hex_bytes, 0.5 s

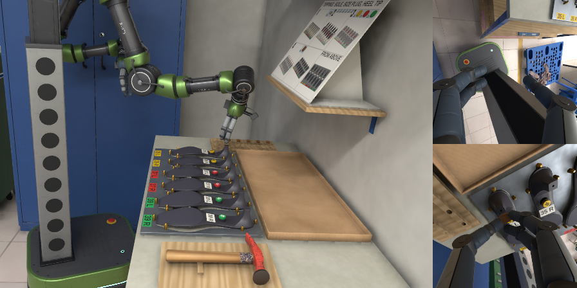R 73 435 1310, -25 97 -7, -24 -13 -96, 3, tips 0 -11 145, 12 14 148, -12 4 145. L -360 359 1601, 15 91 -39, -4 -39 -92, 58, tips 0 39 146, 12 -37 147, -12 -37 147. Base. Camera 1321, 3 33 94, 100 -9 0

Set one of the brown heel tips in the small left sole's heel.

8057F780F80B837805FFF8008008008007F47F480080080080080080080080080089B800800800800800800800800800800800800
